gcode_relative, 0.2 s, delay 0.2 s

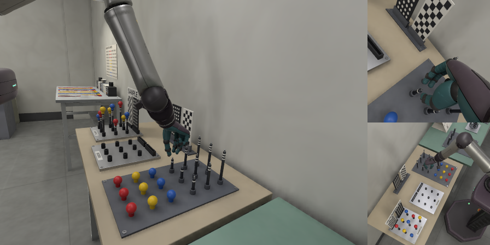R 602 33 915, 0 0 -100, 88 48 0, 18, tips 15 30 124, 24 64 126, 6 63 125, -10 40 66, -21 39 60. Base. Camera 369 -553 1208, 40 87 -27, 91 -40 8

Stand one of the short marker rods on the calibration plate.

G91 G1 X0.8 Y0.5 Z-10.1 A0.0 B0.0 C0.0 S9.8
M100 (thumb) 0.1 0.5 0.9
M100 (index) 0.0 -1.3 0.0
M100 (middle) 0.0 -1.0 -0.5
M100 (ring) 0.1 -0.8 -0.7
M100 (little) -0.3 1.1 0.1
